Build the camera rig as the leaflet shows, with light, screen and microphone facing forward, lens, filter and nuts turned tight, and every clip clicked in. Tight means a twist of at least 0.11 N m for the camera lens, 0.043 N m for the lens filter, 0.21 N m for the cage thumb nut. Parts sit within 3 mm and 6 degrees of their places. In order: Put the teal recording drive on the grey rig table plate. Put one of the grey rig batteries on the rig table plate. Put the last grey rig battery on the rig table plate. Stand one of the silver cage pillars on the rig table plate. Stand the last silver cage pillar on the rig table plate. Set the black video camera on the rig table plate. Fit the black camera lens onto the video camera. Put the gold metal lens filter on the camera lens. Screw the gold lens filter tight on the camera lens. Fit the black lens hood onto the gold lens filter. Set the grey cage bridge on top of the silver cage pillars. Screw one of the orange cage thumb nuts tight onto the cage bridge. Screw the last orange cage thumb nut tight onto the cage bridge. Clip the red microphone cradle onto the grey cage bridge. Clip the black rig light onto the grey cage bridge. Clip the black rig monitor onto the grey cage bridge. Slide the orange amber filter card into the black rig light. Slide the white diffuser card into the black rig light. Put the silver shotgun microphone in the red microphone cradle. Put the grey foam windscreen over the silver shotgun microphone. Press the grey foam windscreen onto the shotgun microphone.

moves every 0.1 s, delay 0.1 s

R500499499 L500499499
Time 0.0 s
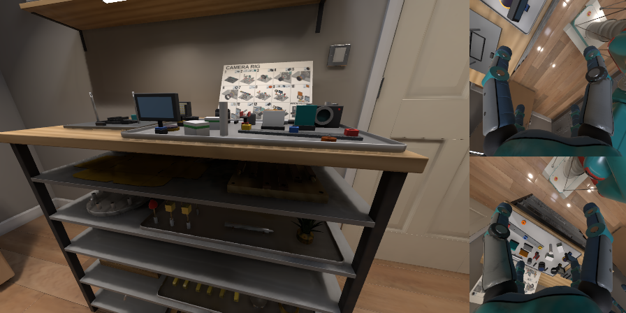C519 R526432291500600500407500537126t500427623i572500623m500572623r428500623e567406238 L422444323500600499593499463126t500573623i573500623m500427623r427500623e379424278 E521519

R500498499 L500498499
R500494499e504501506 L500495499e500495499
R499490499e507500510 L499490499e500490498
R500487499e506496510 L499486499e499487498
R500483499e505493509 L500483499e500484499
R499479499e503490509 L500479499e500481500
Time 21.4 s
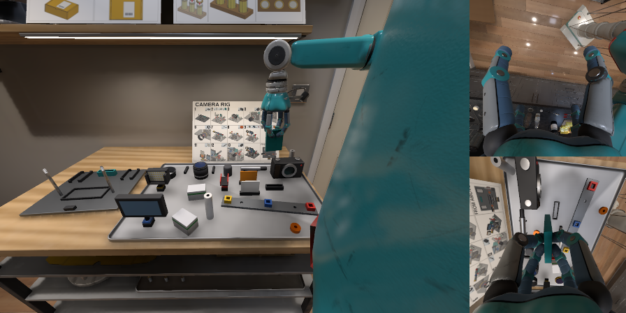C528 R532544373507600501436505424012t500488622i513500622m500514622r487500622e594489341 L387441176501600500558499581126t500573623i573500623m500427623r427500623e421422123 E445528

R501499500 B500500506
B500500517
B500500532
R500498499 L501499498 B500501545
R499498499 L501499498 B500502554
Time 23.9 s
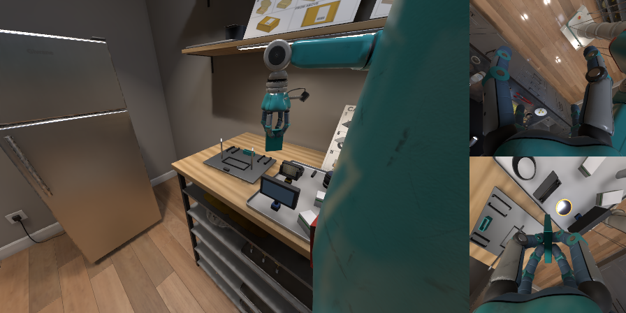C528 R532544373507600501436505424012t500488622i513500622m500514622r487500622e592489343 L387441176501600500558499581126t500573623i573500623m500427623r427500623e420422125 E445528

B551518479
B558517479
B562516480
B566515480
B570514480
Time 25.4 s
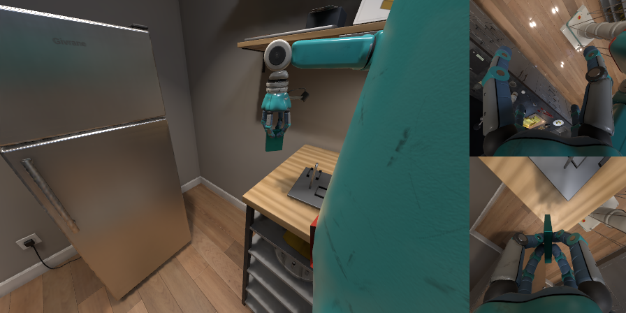C528 R532544373507600501436505424012t500488622i513500622m500514622r487500622e592489343 L387441176501600500558499581126t500573623i573500623m500427623r427500623e419422125 E445528

B542504480
B534503480
Ri471501479m501471479r527501481 B527503481
Ri471501479m501471479r527501481 B519502482
R501498499i471501479m501471479r527501481 B511502483
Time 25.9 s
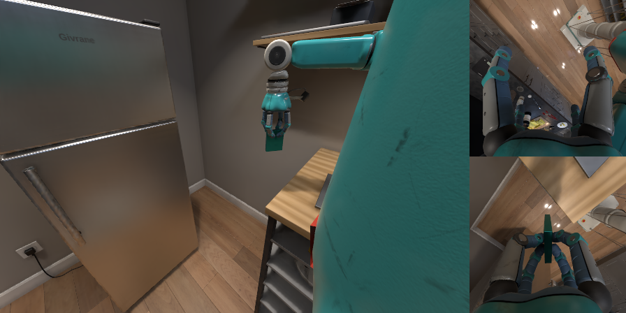C528 R532544373507600501436505424012t500488622i513500622m500514622r487500622e595489341 L387441176501600500558499581126t500573623i573500623m500427623r427500623e421422124 E445528

Ri471501479m501471479r527501481 B504502486
Ri471501479m501471479r527501481 B500501483
R503498498i471501479m501471479r527501481 B500501474
R502499499i471501479m501471479r527501481 L501499500 B500500462
Ri471501479m501471479r527501481 B500499449
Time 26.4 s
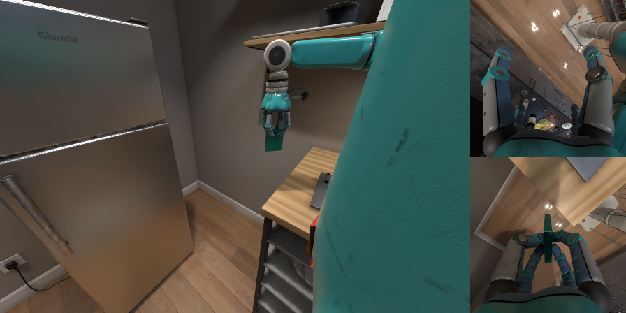C528 R532544373507600501436505424012t500488622i513500622m500514622r487500622e596489340 L387441176501600500558499581126t500573623i573500623m500427623r427500623e420422125 E445528

R500499501i471501479m501471479r527501481 B500499438
R502498500i471501479m501471479r527501481 L501499500 B500498429
R502498499i471501479m501471479r527501481 B500496427
Ri471501479m501471479r527501481 L500498501 B500495426
Ri471501479m501471479r527501481 B501494426
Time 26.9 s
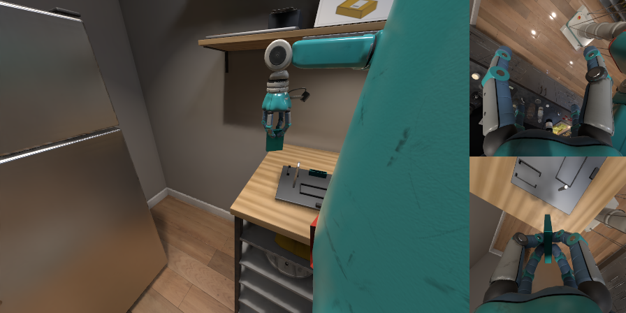C528 R533544373507600501436505424012t500488622i513500622m500514622r487500622e598489339 L387442177501600500558499581126t500573623i573500623m500427623r427500623e419422126 E445528

Ri471501479m501471479r527501481 B501492429
Ri471501479m501471479r527501481 B501491437
Ri471501479m501471479r527501481 B500489450
Ri471501479m502471479r527501481 L501499499 B500488463
R500499500i471501479m502471479r527501481 B501487474
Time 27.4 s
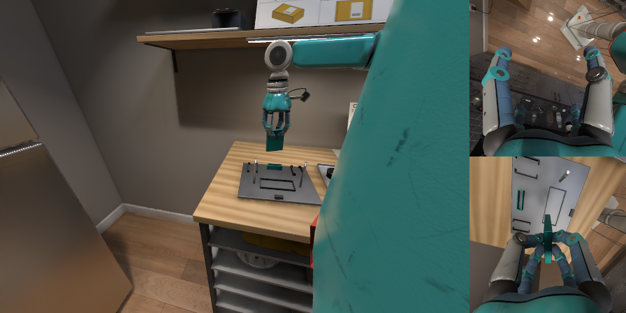C528 R533544373507600501436505424012t500488622i513500622m500514622r487500622e596489340 L387441177501600500558499581126t500573623i573500623m500427623r427500623e420422125 E445528

R499499500i471501479m502471479r527501481 L501499498
R498498500i471501479m502471479r527501481 L500499498
R499498499i471501479m502471479r527501481
Ri471501479m502471479r527501481
Ri471501479m502471479r527501481
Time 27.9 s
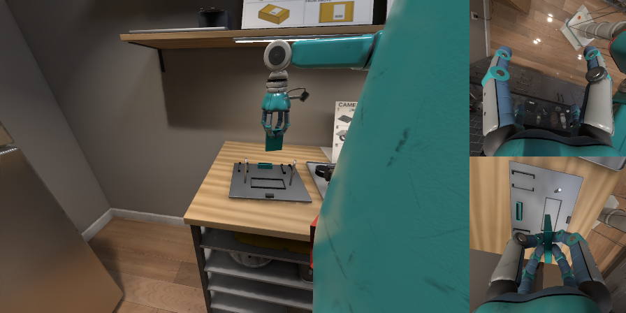C528 R532544373507600501436505424012t500488622i513500622m500514622r487500622e594489341 L387441176501600500558499581126t500573623i573500623m500427623r427500623e422422123 E445528

Ri471501479m502471479r527501481
Ri471501479m502471479r527501481
Ri471501479m502471479r527501481
Ri471501479m502471479r527501481
Ri471501479m502471479r527501481
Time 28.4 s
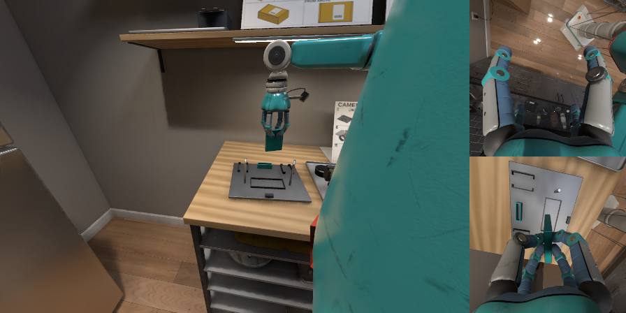C528 R532544373507600501436505424012t500488622i513500622m500514622r487500622e594489341 L387441176501600500558499581126t500573623i573500623m500427623r427500623e421422123 E445528

R501499501i471501479m502471479r527501481 B500500500
R501502510500501501500i471501479m502471479r527501481
R503508520500503503500i471501479m502471479r527501481
R503523530499506504500i471501479m502471479r527501481
R501537537499509505500i471501479m502471479r527501481 L499499500
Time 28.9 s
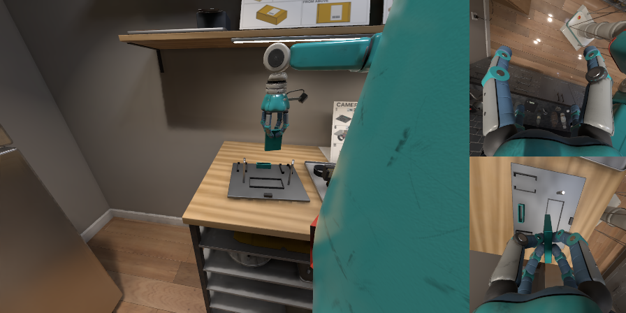C528 R532547379504600500433503426012t500488622i513500622m500514622r487500622e592493342 L387441176501600500558499581126t500573623i573500623m500427623r427500623e421422124 E445528

R500541540500510504500t501519488i471501479m502471479r527501481
R500538541502508501500i471501479m502471479r527501481
R500533530502505500500i471501479m502471479r527501481
R499527518i471501479m502471479r527501481 L501499499
R499515508501501500500i471501479m502471479r527501481
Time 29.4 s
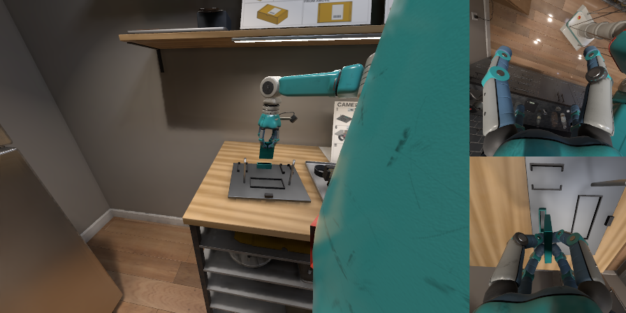C528 R533568397500600499424500435012t500488622i513500622m500514622r487500622e580505344 L387441176501600500558499581126t500573623i573500623m500427623r427500623e421422123 E445528

R500504502i471501479m502471479r527501481
Ri471501479m502471479r527501481
Ri471501479m502471479r527501481
Ri471501479m502471479r527501481
R500501500500500499500i471501479m502471479r527501481
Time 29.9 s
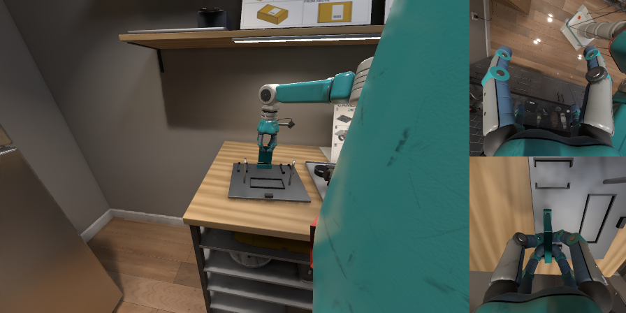C528 R532571399500600500424500436012t500488622i513500622m500514622r487500622e579506344 L387441176501600500558499581126t500573623i573500623m500427623r427500623e421422123 E445528

R500503500i471501479m502471478r527501481
R501504500500501499500i471501479m502471478r527501481
R501504499i471501479m502471479r527501481
R501504499i471501479m502471479r527501481 L501499500
R502504499i471501478m502471478r527501481 L500499501
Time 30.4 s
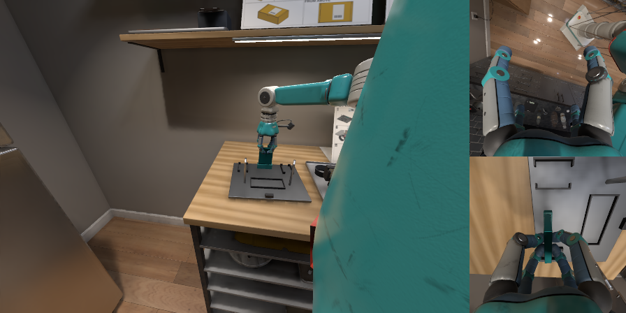C528 R532573399502600500423501436012t500488622i513500622m500514622r487500622e578507344 L387441176501600500558499581126t500573623i573500623m500427623r427500623e421422123 E445528

R501504500i471501478m502471478r527501481
R501505500i471501478m502471478r527501481
R501505500i471501478m502471478r527501481
R501504499t501519488i471501478m502471478r527501481
R501504499t501519488i471501478m502471478r527501481
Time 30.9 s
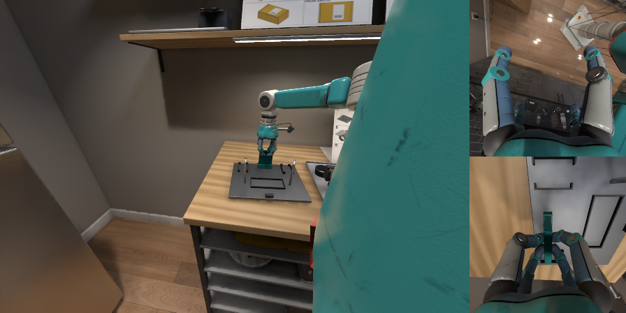C528 R533577399502600500423501436012t500488622i513500622m500514622r487500622e577508344 L387441176501600500558499581126t500573623i573500623m500427623r427500623e421422123 E445528

R501504500t501519488i471501478m502471478r527501481
R501502500t501519488i471501478m502471478r527501481
Rt501519488i471501478m502471478r527501481
Rt501519488i471501478m502471478r527501481
Rt501519488i471501478m502471478r527501481
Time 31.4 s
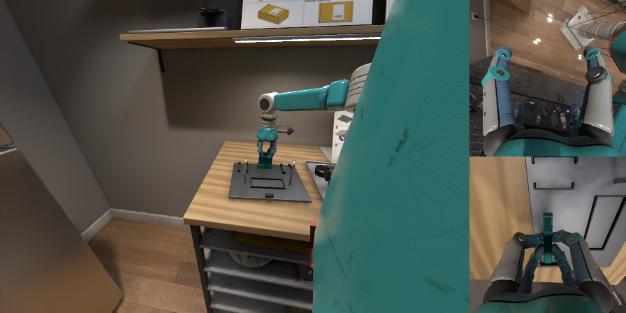C528 R533578399502600500423501436012t500488622i513500622m500514622r487500622e577509344 L387441176501600500558499581126t500573623i573500623m500427623r427500623e421422123 E445528

Rt500515491i477501485m502477485r521501487
Rt500505497i491500496m501491496r508500496
Rt500499500i501500500m500501500r499500500
Rt500498500i502500500m500502500r498500500
R500499500t500497500i503500500m500503500r497500500
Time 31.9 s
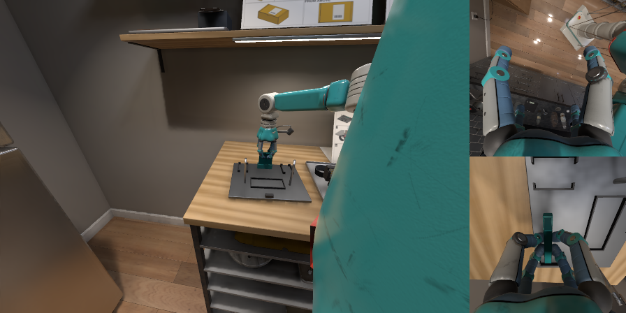C528 R533578399502600500423501436016t500486623i515500623m500515623r486500623e577509344 L387441176501600500558499581126t500573623i573500623m500427623r427500623e421422123 E445528

Rt500496500i503500500m500504500r496500500
Rt500492500i508500500m500508500r492500500
Rt500492500r492500500
Rt500495500i505500500m500505500r495500500
Rm500502500
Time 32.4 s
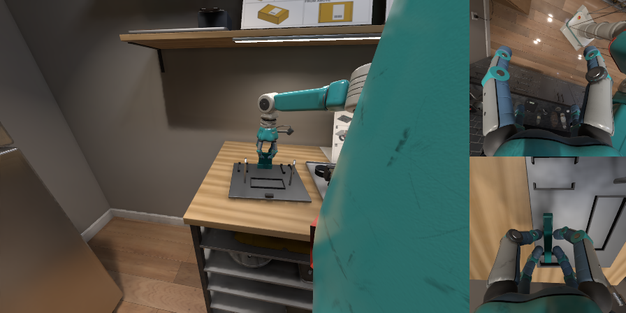C528 R533578399502600500423501436032t500477623i523500623m500523623r478500623e577509344 L387441176501600500558499581126t500573623i573500623m500427623r427500623e421422123 E445528

R500497499
R500489499
R501478500t500495500i505500500m500505500r495500500
R502467500502503500500t500487500i513500500m500513500r486500500
R505459498504507499500t500479500i521500500m500521500r478500500
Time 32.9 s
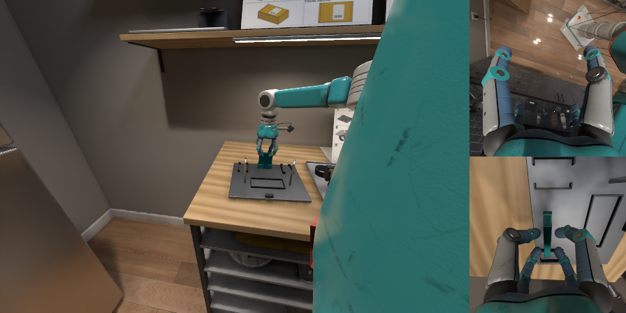C528 R533572399502600500423502437039t500474623i526500623m500526623r475500623e580505344 L387441176501600500558499581126t500573623i573500623m500427623r427500623e421422123 E445528

R515457494507514498500i518500500
R525459491510521498500t500490500r489500500
R535468488511526499500r495500500e540476483
R542478485511529501500
R546487482509530503500
